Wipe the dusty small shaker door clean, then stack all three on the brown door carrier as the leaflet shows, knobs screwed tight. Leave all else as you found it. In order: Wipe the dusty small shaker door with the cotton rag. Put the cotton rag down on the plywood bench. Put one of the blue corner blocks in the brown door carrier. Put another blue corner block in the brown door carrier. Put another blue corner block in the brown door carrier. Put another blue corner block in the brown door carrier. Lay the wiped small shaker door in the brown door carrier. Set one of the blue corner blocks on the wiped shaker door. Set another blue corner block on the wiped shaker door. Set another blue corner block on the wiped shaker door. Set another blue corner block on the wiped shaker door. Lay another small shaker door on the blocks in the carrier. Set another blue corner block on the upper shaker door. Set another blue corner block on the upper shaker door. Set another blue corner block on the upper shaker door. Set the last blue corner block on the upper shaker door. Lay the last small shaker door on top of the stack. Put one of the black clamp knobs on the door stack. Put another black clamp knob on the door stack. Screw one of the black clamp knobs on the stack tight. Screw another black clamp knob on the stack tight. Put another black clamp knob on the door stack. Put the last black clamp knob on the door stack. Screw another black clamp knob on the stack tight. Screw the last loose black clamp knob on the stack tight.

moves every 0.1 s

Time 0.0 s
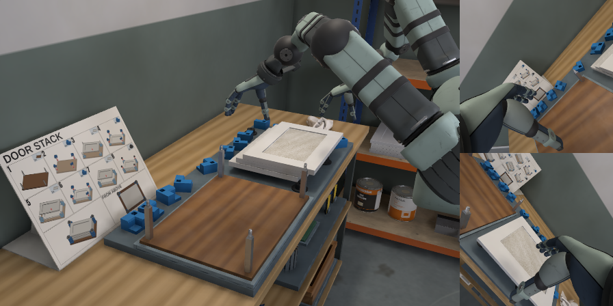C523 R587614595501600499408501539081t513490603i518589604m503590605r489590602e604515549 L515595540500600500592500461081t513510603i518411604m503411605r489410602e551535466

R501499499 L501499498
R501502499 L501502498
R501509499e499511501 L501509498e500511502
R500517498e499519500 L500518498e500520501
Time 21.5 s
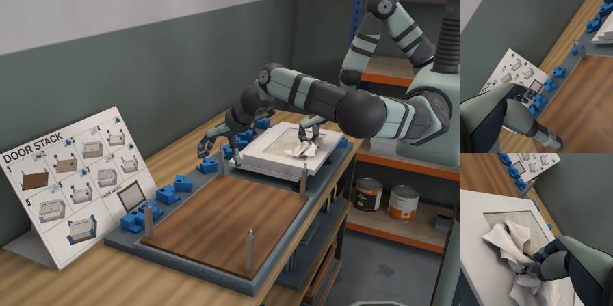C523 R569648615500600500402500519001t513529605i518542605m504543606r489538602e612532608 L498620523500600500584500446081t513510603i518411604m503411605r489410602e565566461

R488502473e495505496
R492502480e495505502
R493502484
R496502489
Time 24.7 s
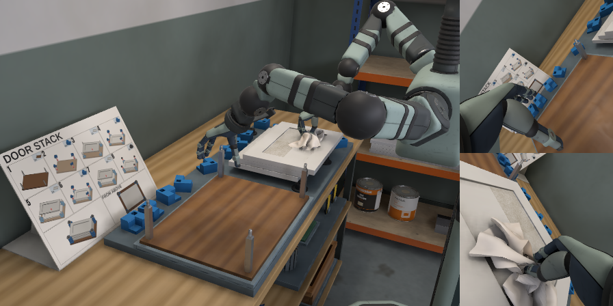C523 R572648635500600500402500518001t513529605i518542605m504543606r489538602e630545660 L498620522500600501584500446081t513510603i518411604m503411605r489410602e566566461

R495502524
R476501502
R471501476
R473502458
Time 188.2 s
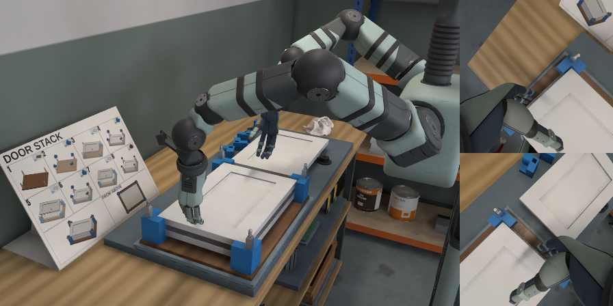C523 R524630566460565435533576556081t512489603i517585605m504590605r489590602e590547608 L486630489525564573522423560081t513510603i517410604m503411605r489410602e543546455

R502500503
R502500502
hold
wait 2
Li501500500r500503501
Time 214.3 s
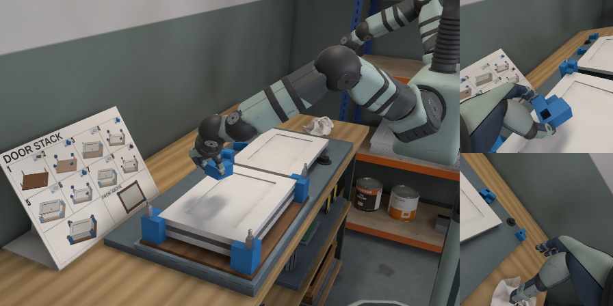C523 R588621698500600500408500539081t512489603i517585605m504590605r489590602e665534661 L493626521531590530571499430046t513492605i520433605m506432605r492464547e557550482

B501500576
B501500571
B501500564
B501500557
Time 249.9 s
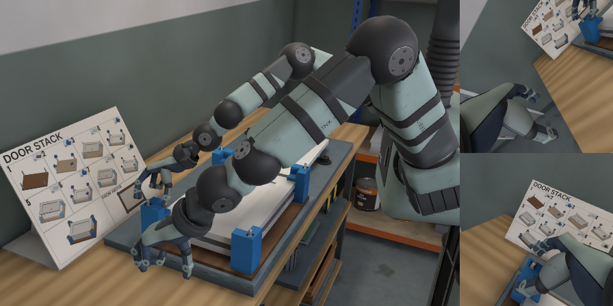C523 R459636495479589459410499544063t512501604i520577605m505577605r492533556e544558536 L478620412500600500596500471062t512499605i520424605m505423606r492467555e555526410

hold
hold
hold
hold
Lt501501500i500498500r500500501
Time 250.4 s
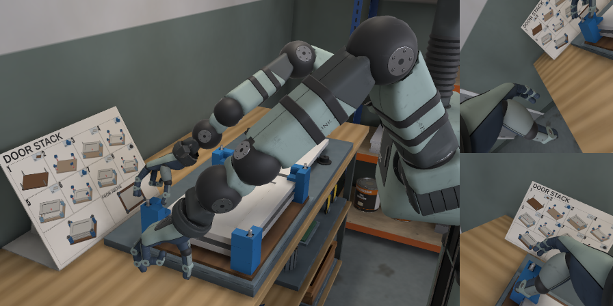C523 R459635495479589459410499544063t512501604i520577605m506577605r492533556e544558536 L478620412500600500596500471063t512499605i520424605m505423606r492467555e555526410

Lt501505500i499494500m500496500r500501511
Lt500509499i498492500m499491500r499491533
Lt500510499i498493500m499489500r498461545
Lt500507499i498493499m499491500r498446534
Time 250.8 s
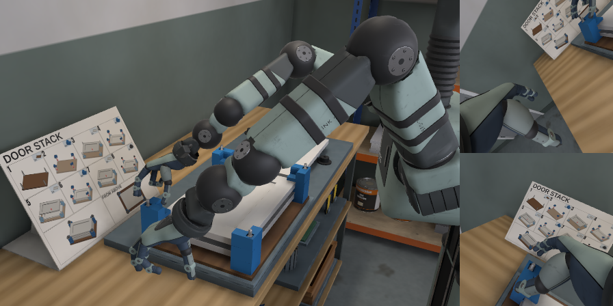C523 R459635495479589459410499544063t512501604i520577605m506577605r492533556e544558536 L478620412500600500596500471079t512507604i518415605m504415606r491458589e555526410

Li499496499m499495499r499453513
Lr500477500
Lr500491498
hold
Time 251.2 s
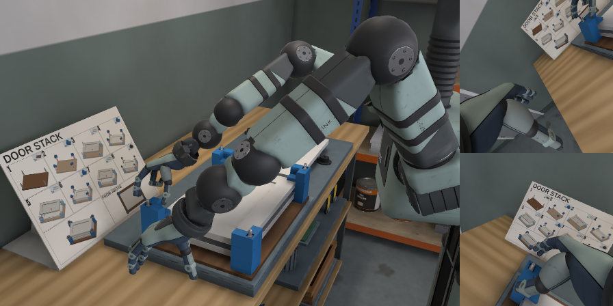C523 R459635495479589459410499544063t512501604i520577605m506577605r492533556e544558536 L478620412500600500596500471081t513510603i518411604m503410605r490411602e555526410

Rt500499500i500502500m500501500
Rt500496500i499506500m499504500r500499511
Rt500491500i498509500m498509500r499506531
Rt500490499i498508500m498511500r498537545
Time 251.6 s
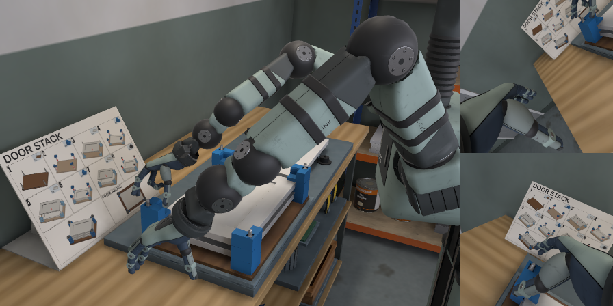C523 R459635495479589459410499544077t512495604i518585605m504583605r491534578e544558536 L478620412500600500596500471081t513510603i518411604m503410605r489410602e555526410

Rt500493499i499505499m499509500r498552535
Ri500503499r499544515
Rr500522500
Ri500503499r500512498
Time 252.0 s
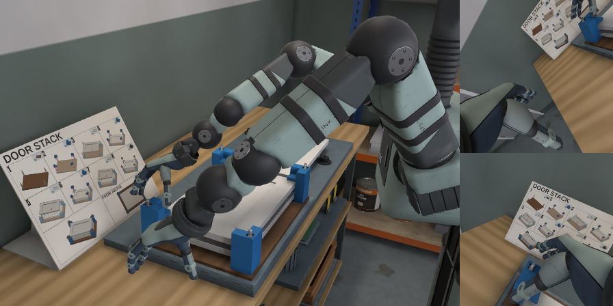C523 R459635495479589459410499544081t512490603i518588605m504589605r490584603e544558536 L478620412500600500596500471081t513510603i518411604m503410605r489410602e555526410

R503499503 L502499503500499500500
R509497514500504497500r500505499 L504501514499493497500
R516495528500508493500 L506502527498486493500
R523493541499512489500 L507502540498480490500
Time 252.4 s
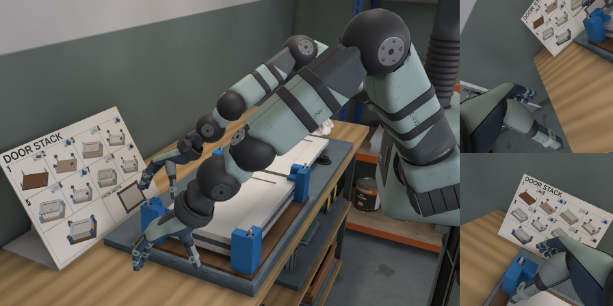C523 R463634503482590461414505551081t512490603i518589604m504590605r489590602e546555539 L479621419507600500599493485081t513510603i518411604m503410605r489410602e554525417

R527492550498515487500 L508503548498476488500
R528492552497516486500 L509504549499474488500
R529492551496516486500 L509505548500474488500
R529492550495517486500 L509505547502474488500
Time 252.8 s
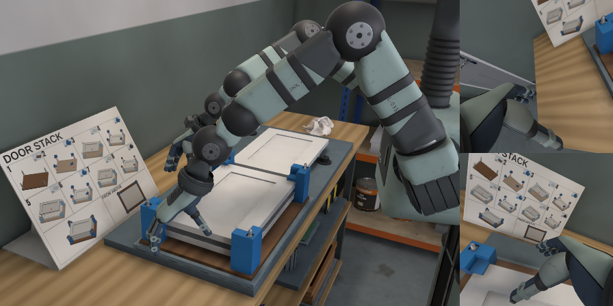C523 R474630526491591460432524569081t512490603i518589604m504590605r489590602e551548551 L482623441524597506594475522081t513510603i518411604m503410605r489410602e552525437

R529492551493517486500 L509505548503473488500
R529492552492518487500 L510505548505473488500
R529493553491518487500 L510505548506474488500
R529493552490518488500 L510505547507474489500
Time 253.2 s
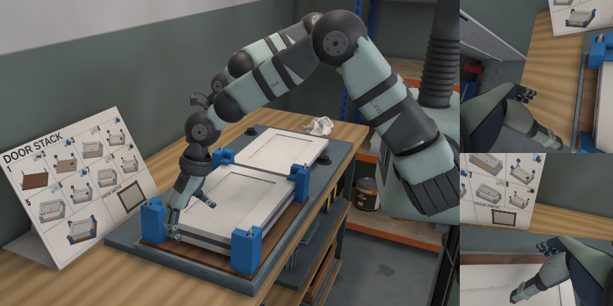C523 R486627548497587450459544580081t512490603i518589604m504590605r489590602e558545565 L486625462535590526573456553081t513510603i518411604m503410605r489410602e548529446

R529492552490518489500 L510505547508474490500
R530492551489518490500 L510505546509474491500
R530492551488519491500 L511506545509474492500
R531494552487520492500 L511506546510474493500
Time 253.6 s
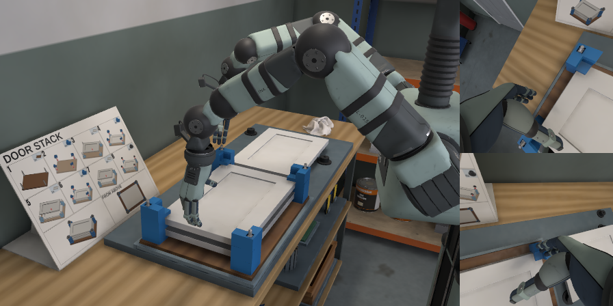C523 R497624571493578438490562578081t512490603i518589604m504590605r489590602e567545578 L489628484531580550542441569081t513510603i518411604m503410605r489410602e542534447

R530495551486520494500 L511505546511474494500
R530501550486520495500 L512505545512474495500
R528508546487518496500 L512505544512475497500
R519516530491512497500 L510505535510479498500
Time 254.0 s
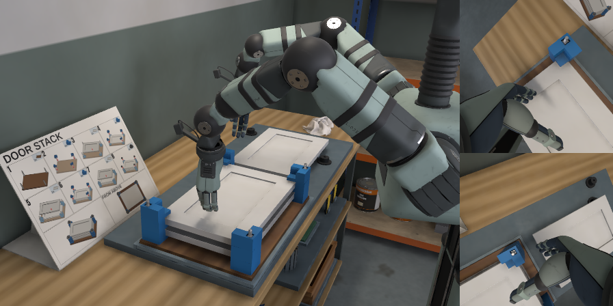C523 R508625592480565427516576563081t512490603i518589604m504590605r489590602e576550590 L493630505513568572512427567081t513510603i518411604m503410605r489410602e537540446

R509520513496506499500 L507503524507485498500
R504514503 L503501512505492499500
R501505499 L501500503
hold
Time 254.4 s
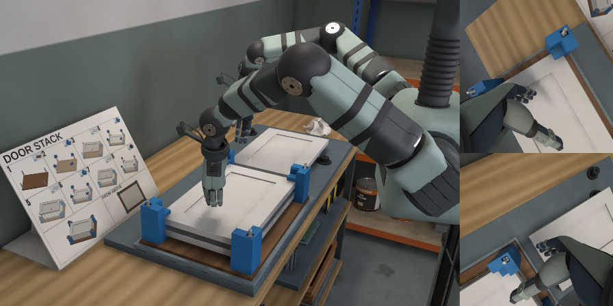C523 R509631594478564426518577561081t512490603i518589604m504590605r489590602e577554593 L493630510506564577505423564081t513510603i518411604m503410605r489410602e535542445

hold
hold
R501499499
R501499497
